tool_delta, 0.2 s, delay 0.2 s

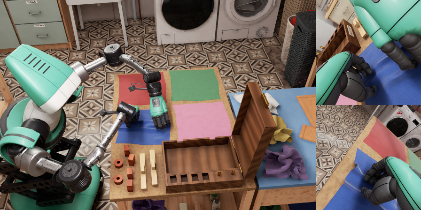R -183 1150 1063, 1 100 1, -4 -1 100, 15, tips 15 33 124, 21 63 125, 4 64 125, -12 65 122, -28 67 109. L -40 1150 1061, 18 98 1, -4 0 100, 28, tips 15 -26 124, 21 -68 125, 4 -68 125, -12 -69 122, -27 -71 109. Base. Camera 1171, -3 70 72, 100 4 0

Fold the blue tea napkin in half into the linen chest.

R500500508500500500505t499496501i500502501m500501501r500500500l500500500 L502499507500500500499t500499501i500501500m500500500r500500500l500500500
